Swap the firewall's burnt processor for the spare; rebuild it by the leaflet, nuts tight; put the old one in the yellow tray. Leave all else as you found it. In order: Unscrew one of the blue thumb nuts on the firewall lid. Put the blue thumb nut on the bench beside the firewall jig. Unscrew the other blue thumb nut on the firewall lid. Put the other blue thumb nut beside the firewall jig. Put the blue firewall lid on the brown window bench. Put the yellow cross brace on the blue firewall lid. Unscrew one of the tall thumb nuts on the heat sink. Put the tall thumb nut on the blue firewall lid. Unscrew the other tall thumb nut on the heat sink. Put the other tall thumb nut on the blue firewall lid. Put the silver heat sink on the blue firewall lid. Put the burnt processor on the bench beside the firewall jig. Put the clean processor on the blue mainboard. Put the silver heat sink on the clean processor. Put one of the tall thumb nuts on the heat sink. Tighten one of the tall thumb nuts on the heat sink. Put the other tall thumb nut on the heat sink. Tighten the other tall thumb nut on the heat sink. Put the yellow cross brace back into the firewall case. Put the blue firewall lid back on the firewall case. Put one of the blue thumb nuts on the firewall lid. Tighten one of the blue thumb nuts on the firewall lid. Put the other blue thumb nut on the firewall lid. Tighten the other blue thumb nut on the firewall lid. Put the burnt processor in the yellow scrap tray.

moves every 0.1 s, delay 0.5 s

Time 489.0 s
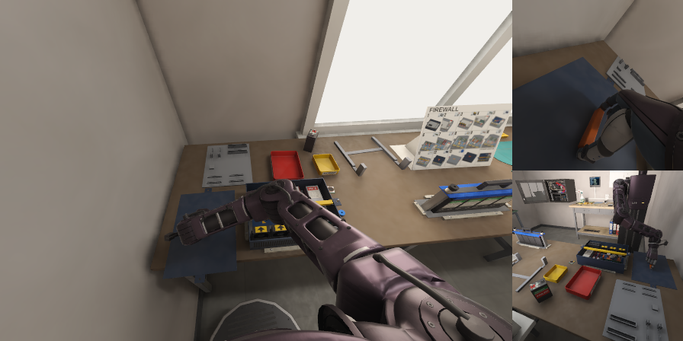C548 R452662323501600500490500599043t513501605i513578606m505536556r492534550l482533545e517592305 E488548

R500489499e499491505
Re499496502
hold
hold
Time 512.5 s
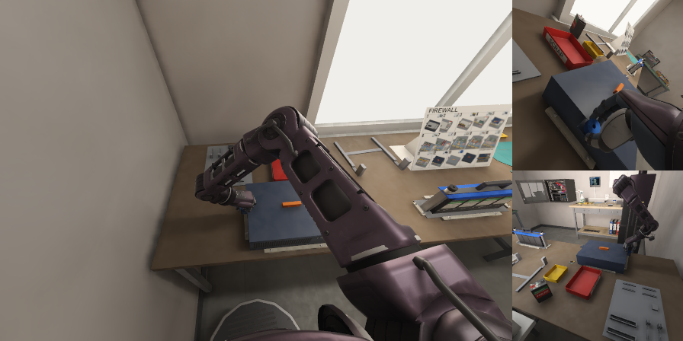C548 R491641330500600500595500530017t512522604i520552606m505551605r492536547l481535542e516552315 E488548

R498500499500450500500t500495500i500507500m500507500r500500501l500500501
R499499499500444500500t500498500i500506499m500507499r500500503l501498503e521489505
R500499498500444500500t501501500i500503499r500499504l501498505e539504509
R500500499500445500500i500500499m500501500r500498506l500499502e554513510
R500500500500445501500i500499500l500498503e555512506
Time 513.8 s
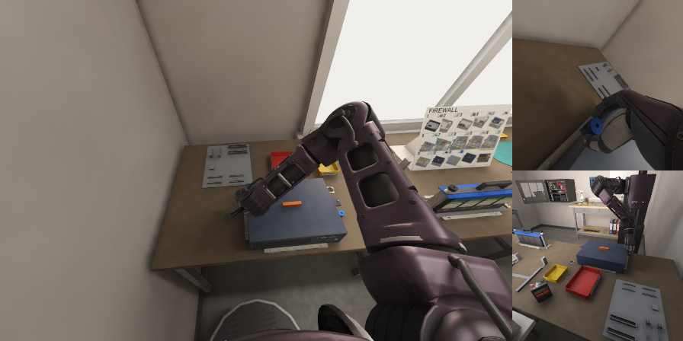C548 R490642329501600499446501584028t513519604i520560605m505560605r492534555l482532549e553553318 E488548

R501499500500499500500
hold
hold
hold
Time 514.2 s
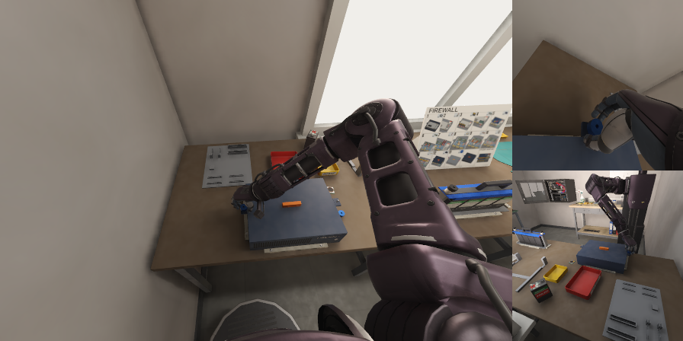C549 R490642330500600500408500539028t513519604i520560605m505560605r492534555l482532549e560552316 E488548

Rt500504500i500496500m500495500
R499500500
R499500500501501500500t500504500i500495500m500495500
R499500499t500504500i500495500m500495500
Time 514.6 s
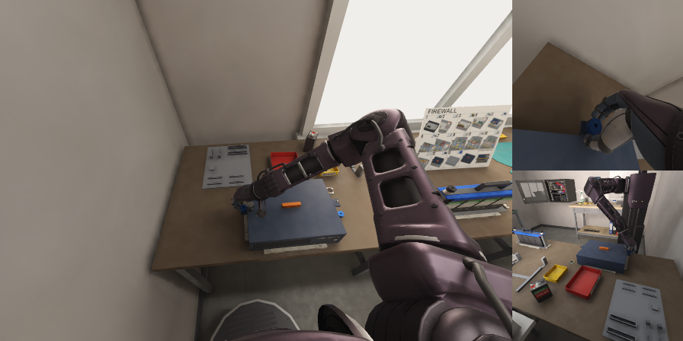C548 R490643330500600500408500538028t513519604i520560605m505560605r492534555l482533550e561554316 E488548

Rt500499500i500495500m500495500
R499500499500504500500t500503499i499499499m500498499
R499501498499523500500t501510498i499497499m500497498r500500498l500500498
R500500498500543500500t501516496i499495498m500495497e513537493
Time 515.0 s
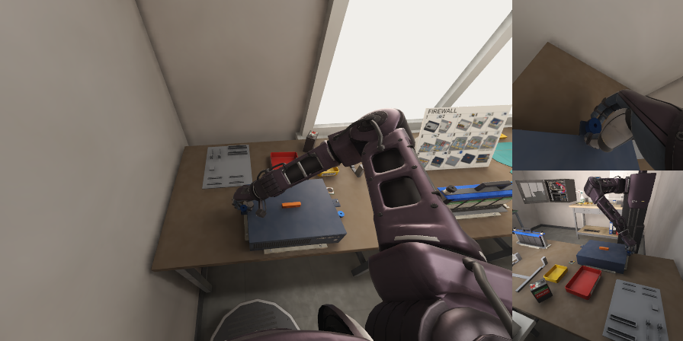C548 R490643330500600500408500539021t513522604i520556605m505555605r492534555l482533550e561554316 E488548

R500499499500553500500t503516496r500500498l501500498
R499500499501557500500i499492498m500492497r500500498l501501498e483532500
R498500499501557500500r500500498e467521505
R497500498500556500500r500500498l500500498e446491513
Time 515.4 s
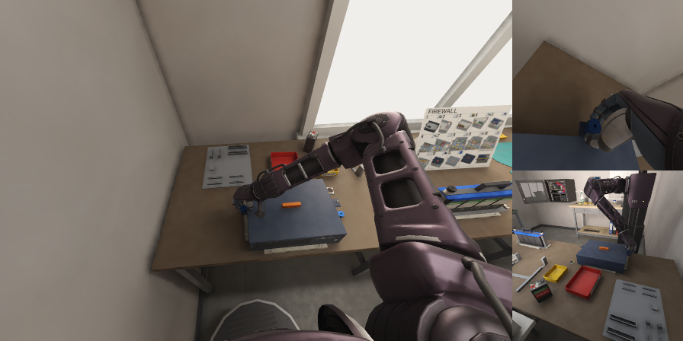C548 R490643330500600500414500551020t512521604i520554605m505554605r492534555l482533550e564558315 E488548

R498500498500556499500r500500498l500500498e423461515
R499500499501557498500e419452508
R499499500501557498500t504513496r500500498l500500498e430465498
R500499500501557499500e446480493
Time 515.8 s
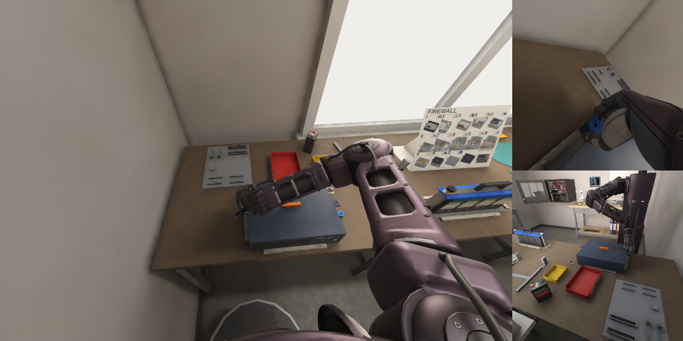C548 R490643330500600500475500597018t512524604i520554605m505554605r492534552l483534547e558571315 E488548

R500499500501557500500e457490491
R499499500500553500500t503514496r500501498l500501499e468496492
R499499499500534500500
Re492500498
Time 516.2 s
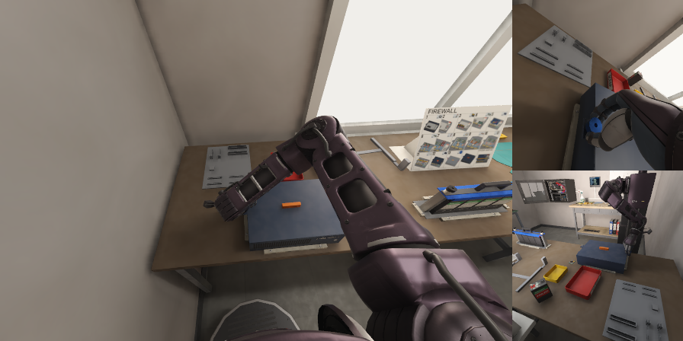C548 R491643330500600499552500585018t512524604i520554605m506554605r492534550l482534545e529556318 E488548

R499499500
Rt504515496r499501499
Rt503511497i499495498m499495498
Rt501504499i500498499m500498499r501500500
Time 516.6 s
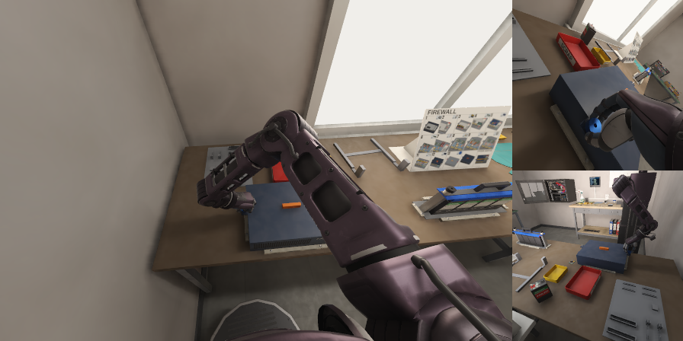C548 R491643330500600500595500532018t512523604i520554605m506553605r492535548l482535543e516554315 E488548

R499499500500496500500t500499500i500501500m500501500r501499500
R500499500500478500500t500497500i500503500m501503500e506495502
R500500500500457500500t500496500i500504500m500504500
R500500499500446500500e516488504
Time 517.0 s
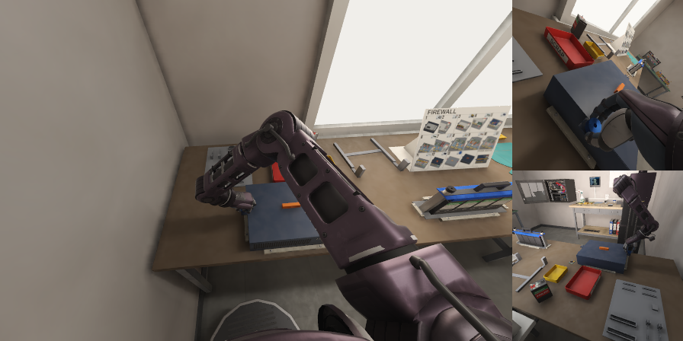C548 R490644330500600500595500530018t513523604i520554605m505554605r491536547l482535543e515554315 E488548

R500500498500444500500t500499500m500502500r500500501l500500501e529496507
R500499498500444500500r499499505l500499503e545508509
R499499498500445500500i499501500m500501500r499500504e556513508
R499500499500444501500r500500503l500499504e561515504
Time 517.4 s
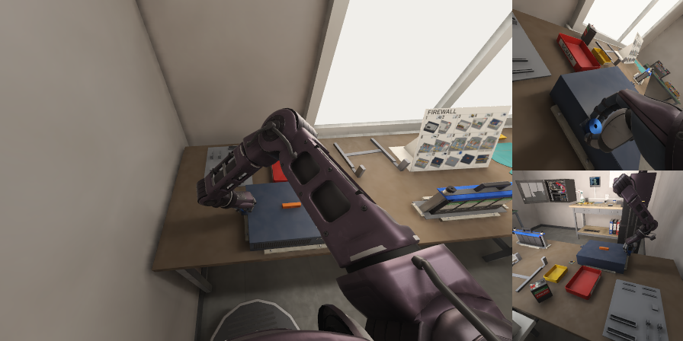C548 R491643330500600500581500558024t512520604i521557605m506557605r492535547l482535543e518552315 E488548

R500500499500444501500r500500502
R500500499500444501500l501499503
R499500499500445500500r500500502
R500500500500444500500e544510492
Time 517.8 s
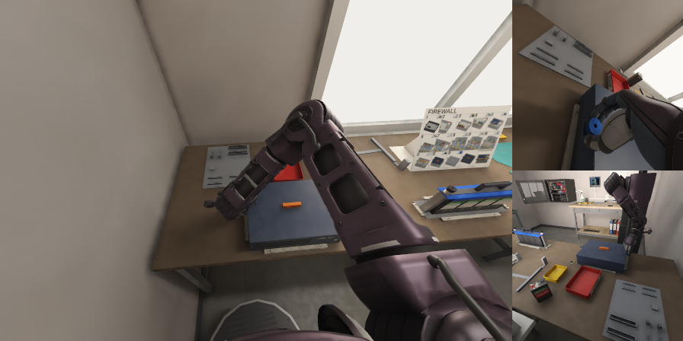C548 R490643330501600499514501599027t512519604i520559605m505559605r492534551l482534546e534552319 E488548

R500500501500448500500r500500502l500500501e540515492
R501499502500467502500
R498498501500487502500
hold
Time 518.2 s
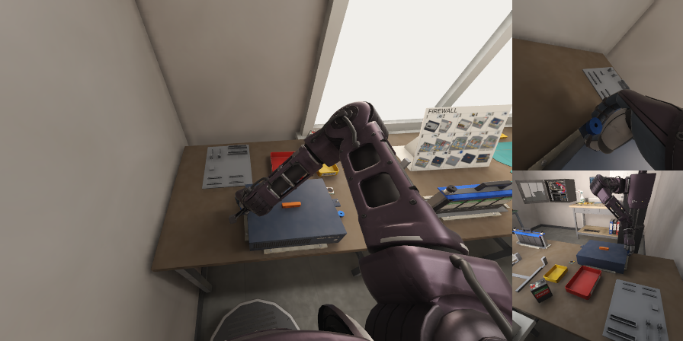C548 R490643330501600500437501578028t512519604i520560605m505559605r492534553l482533549e551550318 E488548

hold
Rt500505500i500496500m500495500
hold
Ri500495500m500495500
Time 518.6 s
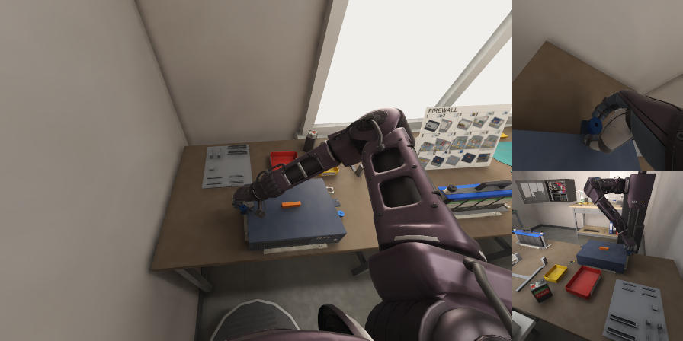C548 R490642330500600500407500538028t512519604i520560605m505559605r492534555l482533550e560553316 E488548

R499500499500501500500t500499500i500495500m500499500
Ri500497500
R499500499500504500500t501506499i500499500m500497499
R499500499500523499500t501513497i499497499m500494498r500500498l500500498
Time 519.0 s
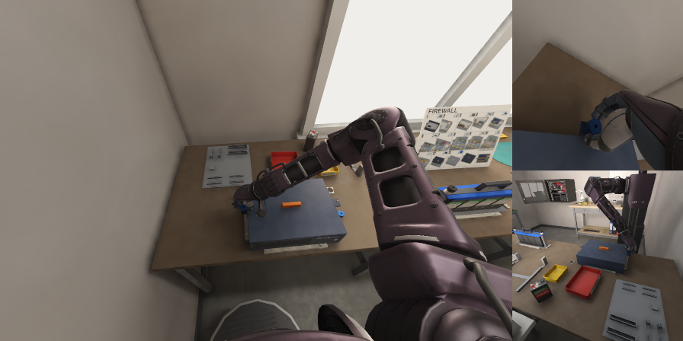C548 R490642330500600500408500538022t512522604i520557605m505556605r492534555l482533550e560553316 E488548

R500500499500543499500t501512497i499496498l501500498
R500499499501554500500i499496498r500500498l501500498e501540495
R499500499501556500500t503512497i499494498m499494497r500500498l501500498
R498500499501556500500t502512497i499493498m499493497r500500498e468519505
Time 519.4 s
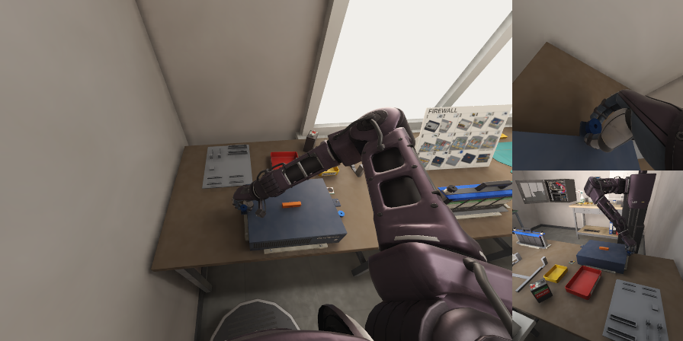C548 R490642330500600500409500541021t512521604i520555606m505555605r492534555l482533550e561554316 E488548

R498500498500557500500t503513496r500500498l500500498e446493512
R498500498500556499500r500500498l500500498e426461515
R499499499501556499500r500500498e419455507
R500498500501557498500i499492498r500500498l500500498e430465498
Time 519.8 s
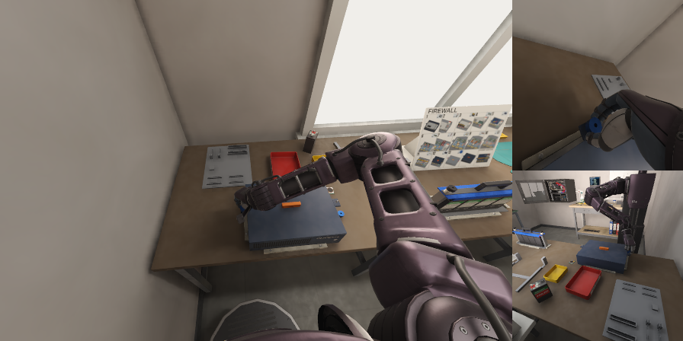C548 R490643330500600499455501590018t512523604i520555605m505554605r492534552l483533548e561569314 E488548

R500499500501557499500e445480493
R500499500501557499500e457490491
R499499500500553500500t502513497i499493498r499501499l500501499e468496492
R499499499500534500500
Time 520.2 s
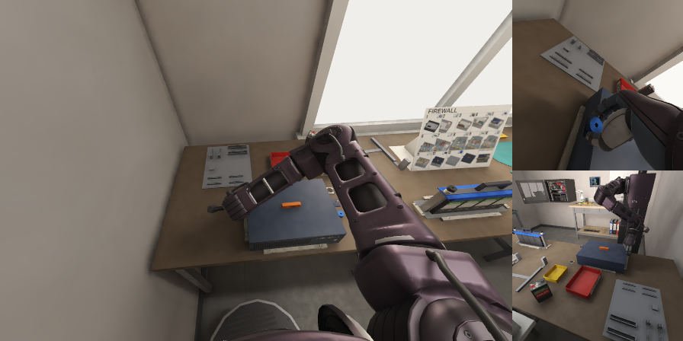C549 R490643330499600499534501594018t512524604i520555605m505554605r492534550l482533545e535559318 E488548

R499498499500513500500
hold
R499499499r500501499l500501499
Rt502510497i499495498m500495498l500501500
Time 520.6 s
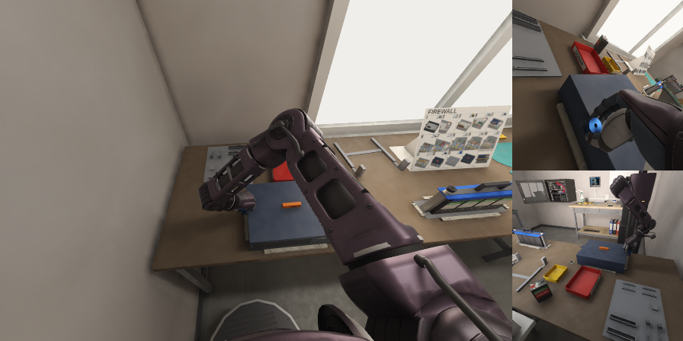C548 R491644330500600500591500541018t512523604i520554605m505554605r492534548l482533544e517554315 E488548

Rt501503499i500498499m500498499
R500498499500496500500t500499500i500501500m500501500r500499501l500499500
R500498499500477500500t500497500i500503500m500503500l500499500
R500499500501457500500t500497500i500503500m500503500
R500499499500446500500e515489504
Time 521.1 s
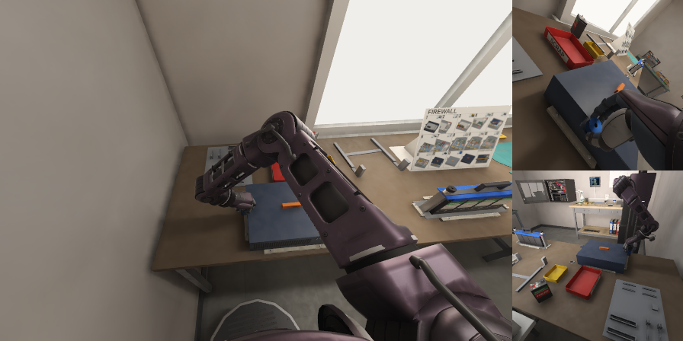C548 R490643330500600500595500530018t512524604i520555605m505554605r491535547l482535543e516555315 E488548

R500500498500444500500e529496507
R500500498500445500500m500502500r500500502l501499503e545509509
R499500499500445500500t501499500i500501500r500500505e555512508
R499499500500444501500l500501504e561513504
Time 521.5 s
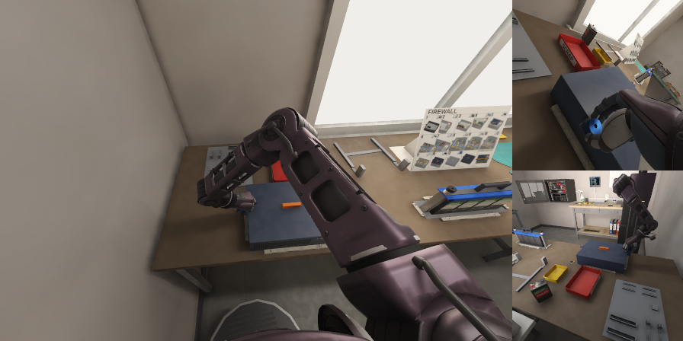C548 R491643330500600500581500558024t512521604i520558605m505557605r492534548l481534543e517551315 E488548

R499500499500444501500r500500502l500500504
R500500499500445501500r500500502
R500499499500444500500
R500500500500444500500m501500500r500500502e545510492
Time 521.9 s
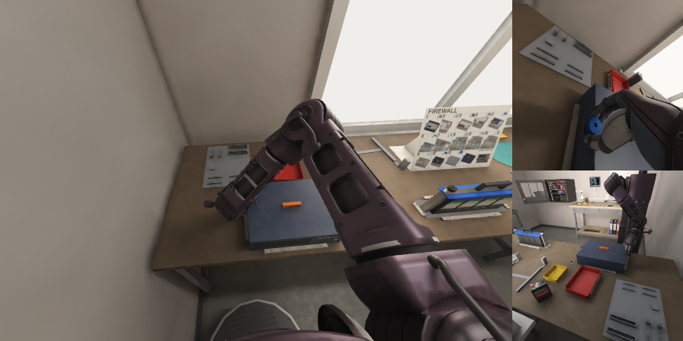C548 R490642330501600499514500599027t512520604i520559605m505559605r492534550l482533545e534552319 E488548

R500500501500448501500e540516492
R501499502500467502500r500500501
R498498502
R497499500
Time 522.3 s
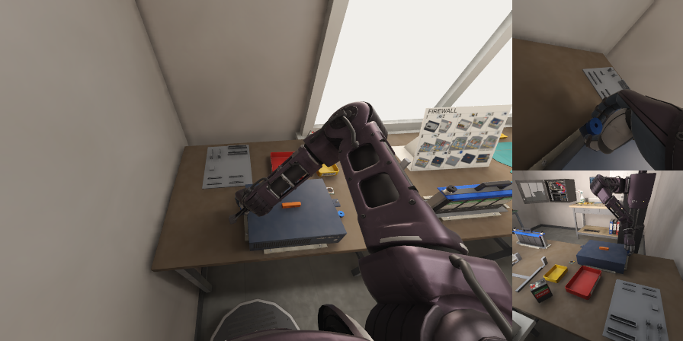C548 R490643330501600500437501578028t512519604i520559605m505559605r492534554l482533549e551550318 E488548

hold
Rt500504500i500496500m500495500
hold
Rt500504500i500496500m500495500
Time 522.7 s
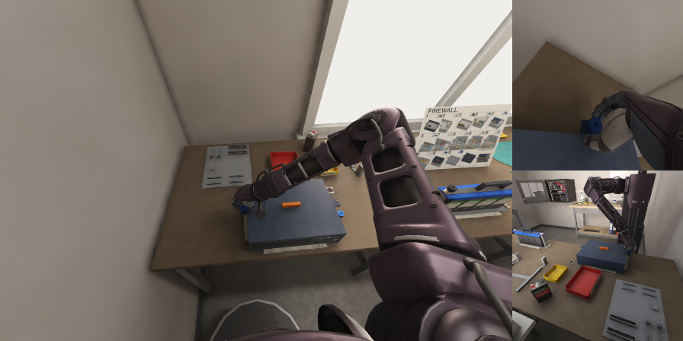C548 R490642330500600500407500538028t512519604i520559605m506559605r492534555l482533549e559553316 E488548

Rt500503500i500496500m499500500
Rt500501500i500501500m500499499
R499500499501501500500t501506499i500499500m500496499
R499500499501505500500t501511497i499496499m500494498r500500497l501500498
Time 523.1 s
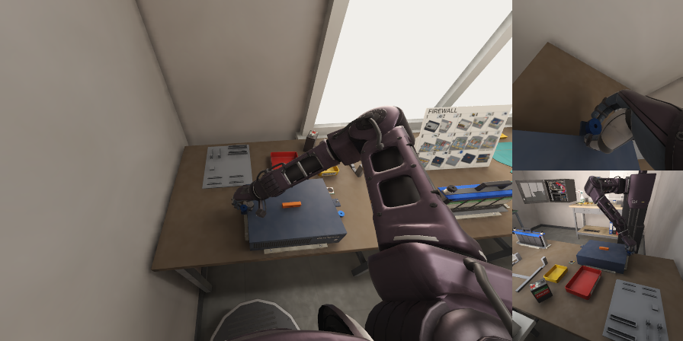C548 R490642330500600500408500538022t513522604i520557605m506556605r492534555l482533549e560553316 E488548

R499500499500523500500t501513497i499495499
R499500499500543500500m499494498
R499499499500553500500t502513496i499495498r500500498l501500498e501540495
R499500499500557500500t503513496r500500498e484532500
R499500499500557500500r500500498l500500498e468519505
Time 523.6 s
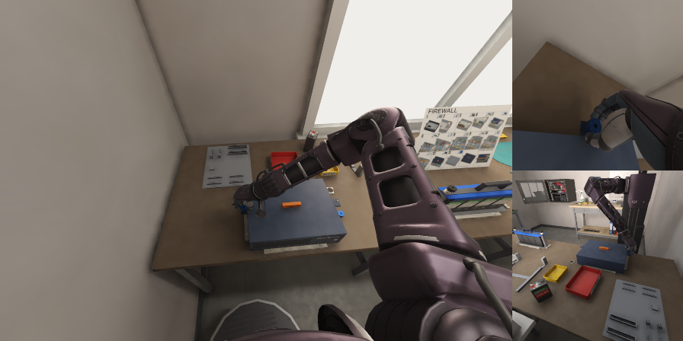C548 R490643330500600500409500541019t512523604i520555605m506555605r492534554l482533549e561554316 E488548

R498500498500556500500r500500498l500500498e447495511
R498500499500556499500e426463514
R499499500501557498500m500493498r500501498l500501498e419452508
R500499500501557498500e428464498
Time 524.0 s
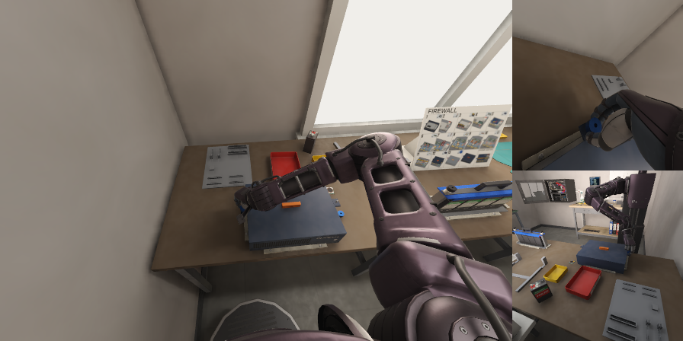C548 R490643330500600499456501590018t512524604i520555605m505555605r492534551l483533546e561568314 E488548

R500499500501557499500e446481493
R500499500501557499500e458491491
R500499500501553499500r500501499l500501499e467497492
R499499500500533500500
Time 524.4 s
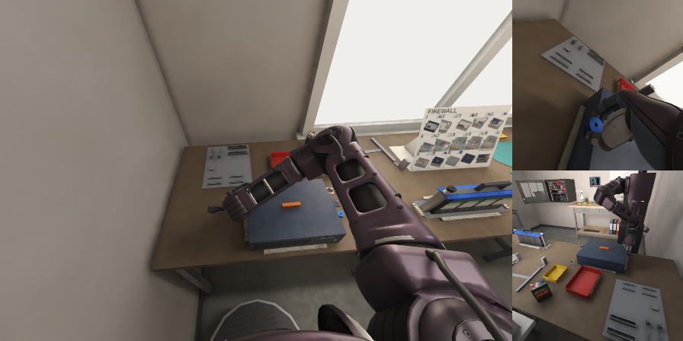C548 R490643330500600499534501594018t512524604i520556605m505555605r492534549l482533544e535558318 E488548

R499499500500513500500e494499498
R500499499
hold
Rt501509498i500496499m500496498
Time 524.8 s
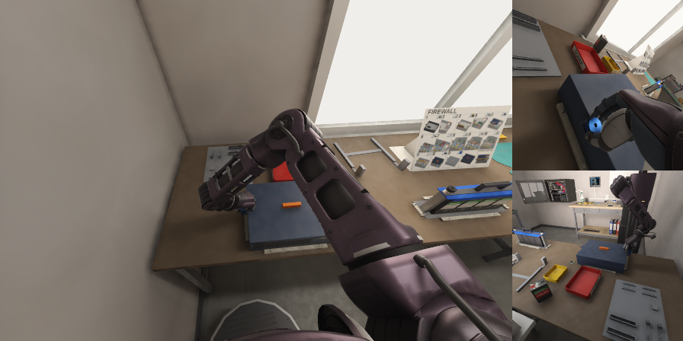C548 R491644330500600500591500541018t513524604i520555605m505554605r492535548l482534543e517554315 E488548

Rt500503499i500498499m500498499
R500499499500496500500t500499500i500501500m500501500
R500499500500477500500t500497500i500503500m500503500e506495502
R500499500500457500500i500503500m500503500
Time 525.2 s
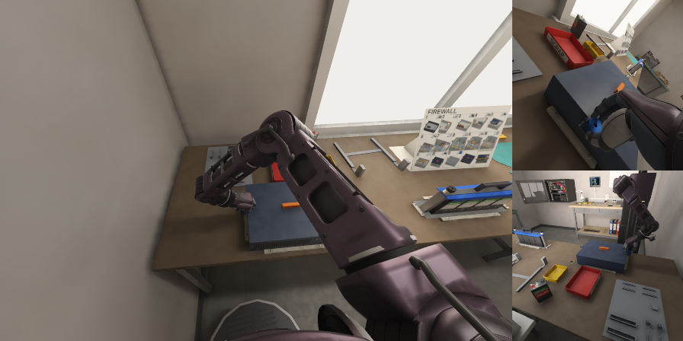C548 R490643330500600500595500530018t513524604i520555605m505554605r492535547l482535542e515554315 E488548

R500499499500446500500e519487505
R500500498500444500500i500499500e528495507
R500500498500444500500e544506509
R500500498500444501500e556511508
R499500499500444501500t500499500i500501500m500502500r500498502l500499503e562516504
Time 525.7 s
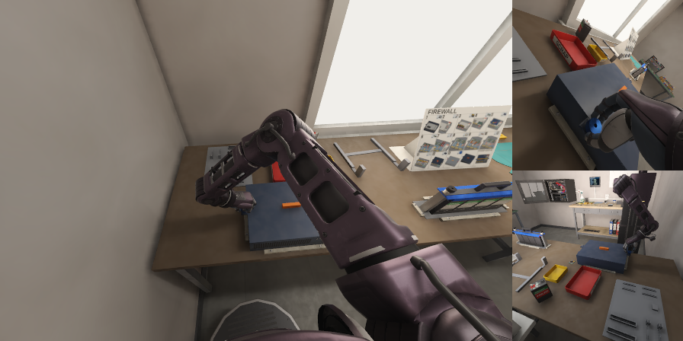C548 R491643330500600500586500550023t513521604i520557605m504556605r492535547l482535542e518551315 E488548

R499500499500445500500r500498503
R500500499500444500500i500502501r500499505l500499505
R500499500500444500500m501501500
R500500500499444500500r500500502e546509492
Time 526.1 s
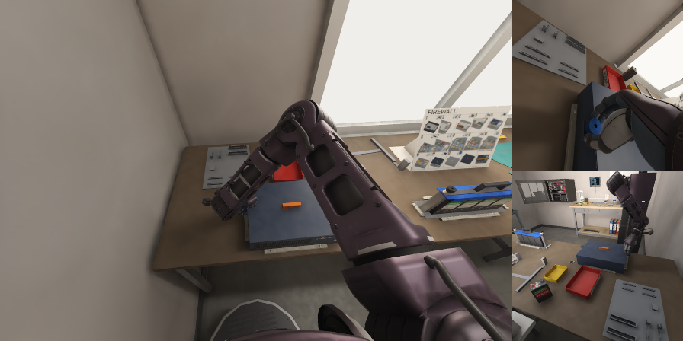C548 R491643330501600500523500597024t513520604i520557605m504558605r492535547l482535542e534552319 E488548

R500500500499448501500r500500502l500500501e540516492
R501499502500467502500l500500501
Rr500500502l501499502
R497499500
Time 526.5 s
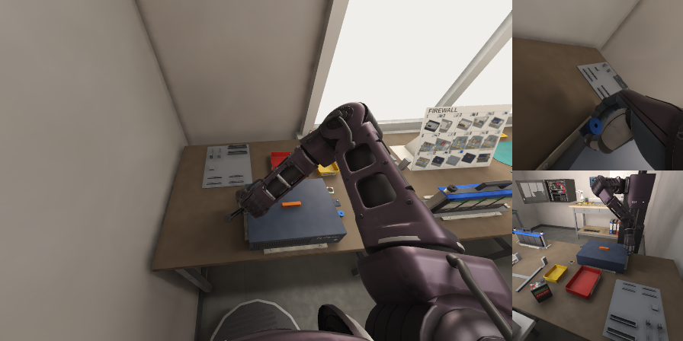C548 R490642330501600500445500584027t513520604i520559605m505559605r492534552l482533547e551550318 E488548

hold
Rt500504501i500494500m500495500
hold
Rt500504500i500494500m500495500
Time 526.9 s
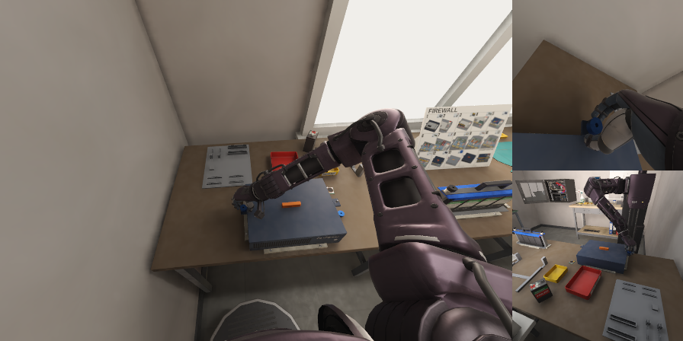C548 R490642330500600500408500538028t513519604i520559606m505560605r492534554l482533549e559553316 E488548

Rt500501500i500499500m500494500
Rt500505499i499496499m500498499
Rt501511497i499494498m500496498r500500499l500501499
R500500499500504500500t501513497i499494498r500500497l500500498
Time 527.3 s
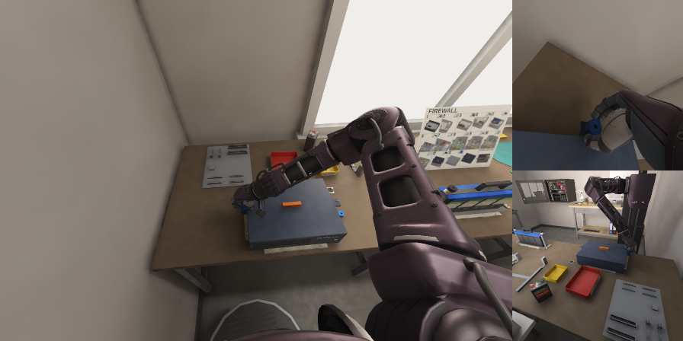C548 R490642330500600500408500538023t513521605i520556606m505557605r492534555l482532550e560553316 E488548

R499500498500523500500
R499500499501543500500t501511497i499494498l501500498e515538493
R500499499501554500500t503512497m499496498r500500498l501500498
R499500499501556500500t504513496i499493498m499494497r500500498e483532500
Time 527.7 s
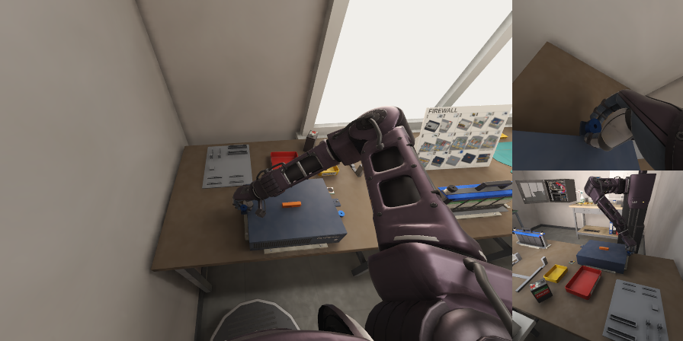C548 R490642330500600500408500539020t513522605i520555606m506555606r492534555l482532550e560553316 E488548

R499500499500556500500t503514496i499491498m499493497r500500498l500500498e468519505
R498500498500556500500t503514496r499500498l500500498e448492512
R498500498500556499500i498491497m500494498r499500498e426463514
R499499499501556499500r500501498l500501498e420455507
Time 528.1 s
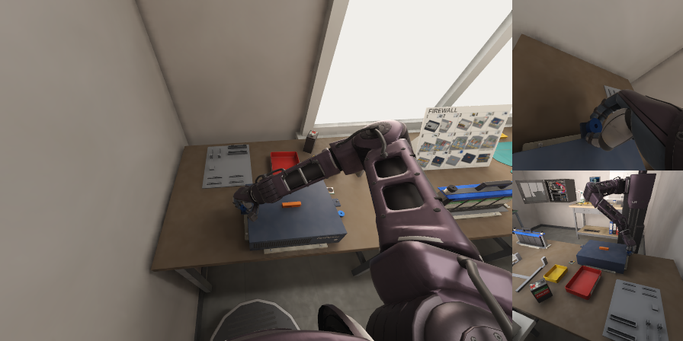C548 R490643330500600500431500572018t511524604i520555605m506555605r492534552l483533547e563566314 E488548

R500499500501556498500t504513496
R500499500501556499500e445480493
R500499500500557499500e455488491
R499499499500553500500t503514496r499501499l500501499e467495492
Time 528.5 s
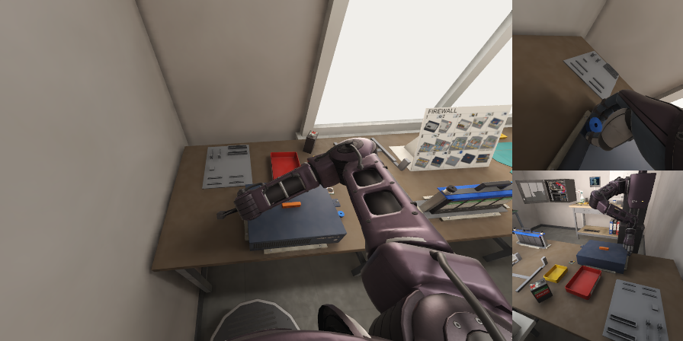C548 R490643330499600499505501600017t511525604i521555606m505555605r492533550l483533545e543564318 E488548

R499499499500533500500
R499499499500513500500
Rt503512497i499492498m500496499r500501500l500501500
Rt503510498i499493499m500497499
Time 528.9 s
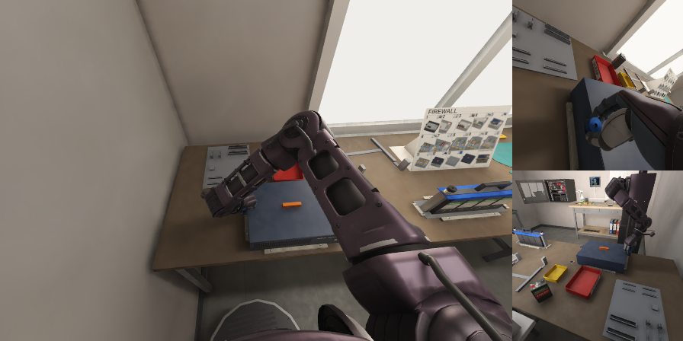C548 R491643330500600500576500565018t512524604i520555605m505554605r492534548l482534544e520554316 E488548

Rt502507498i499495499r500501500
Rt501502499i499498499m500499499r500499500
R500499499500495500500t500499500i500501500m500501500r500499500l500499500
R500499499500477500500t500497500i500503500m500503500
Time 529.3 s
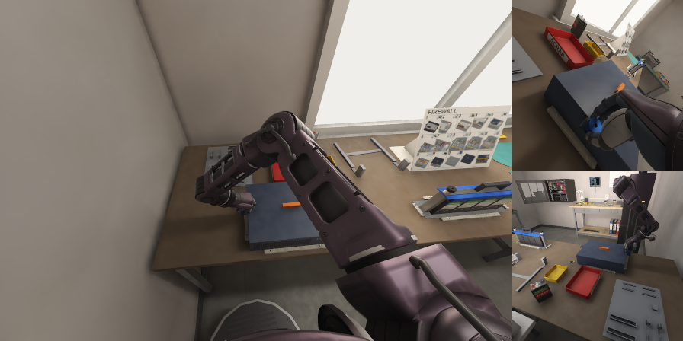C548 R490644330500600500596500529018t512524604i520555605m505554605r491535547l482535543e516555315 E488548

R500499499500457500500t500497500i500503500m500504500
R500499499500446500500e516486504
R500499498500444500500r500500501l501500501e529495507
R500500498500444500500t500499500i500501500r500500503l500500501e548508510
R499500499500445501500r500499503l501499504e555513508
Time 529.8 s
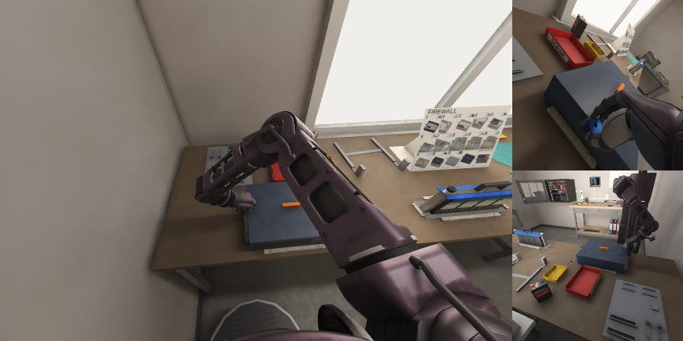C548 R490643330500600500593500536021t512522604i520556606m505556605r492535547l482535543e516553315 E488548

R499500500500444501500r500499505l500499503e561514504
R499500499500444500500
R500499499500444501500r500500503l501499502
R500499500500444501500t501500500l501499502
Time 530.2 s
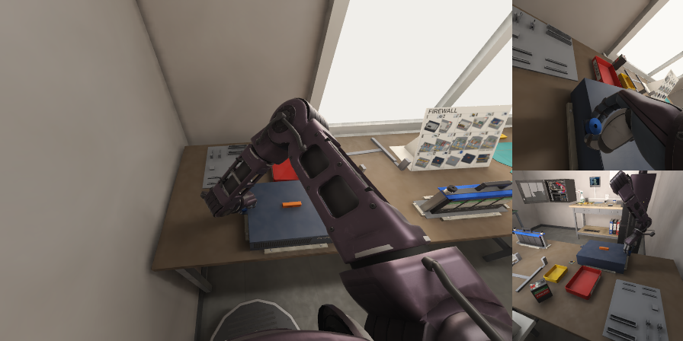C548 R491642330501600500542500591026t512520604i520559606m505559605r492535548l482534543e528550318 E488548

R500500500500444500500r500500502l501499502e545510492
R500500501500448500500m501501500e539516492
R500499502500467502500l500500501
hold
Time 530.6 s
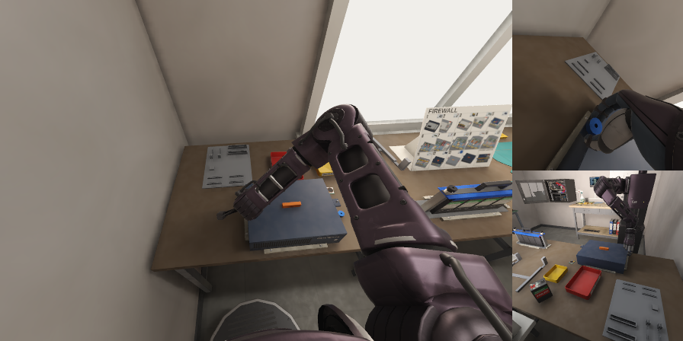C548 R490643330501600500463501593027t512519604i520559606m505559605r492534553l482533547e548552318 E488548

hold
hold
Rt500504500i500494499m500495500
hold
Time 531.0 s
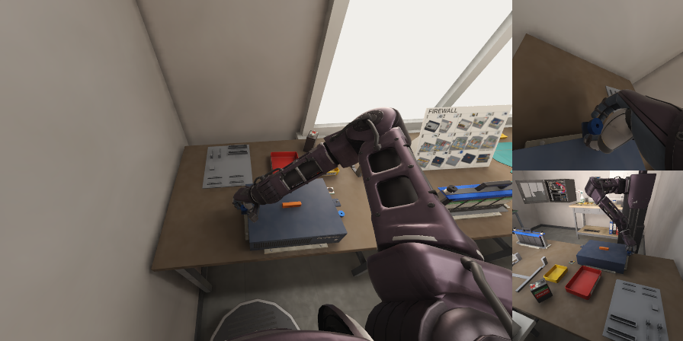C548 R490642330501600500409501542028t513519604i520559606m505560605r492534555l483532549e560553316 E488548

Rt500504500i500494500m500495500
Rt500499500i500501500m499500500
R500500499501501500500t500505499i499498499m499498499
R500500499501504500500t501512497i499496498m500496498r500500498l500501499
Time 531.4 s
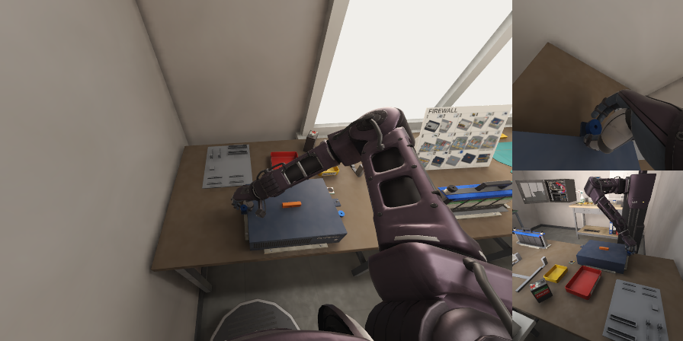C548 R490642330500600500408500538027t513519604i520559606m506560605r492534555l482532549e561553316 E488548

R499500499500523500500t501515496i499493498m500493498l501500498
R499500499500543500500m500494498r500500497l501500498e510535494
R499500499500554500500t502514496l501500498
R499500500500557500500m500494498r500500498l500500498e483531500
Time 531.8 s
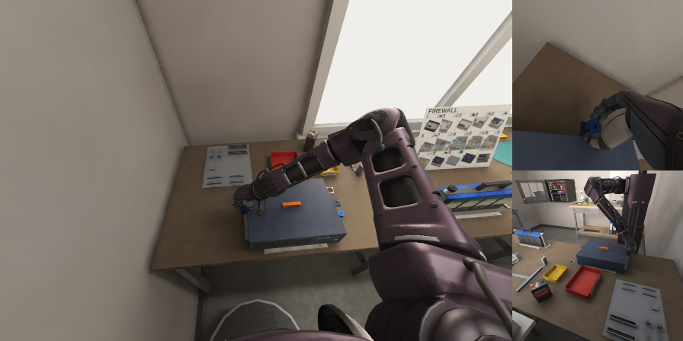C548 R490642330500600500408500539022t513521604i520555605m505556605r492534555l482532549e561554316 E488548

R499500499500557500500i499493498r500500498l500500498e468520505
R498500498500556499500t503513496r500500498l500500498e447494512
R498500498500556499500e425464514
R499500499501556499500r500500498l500501498e418454507
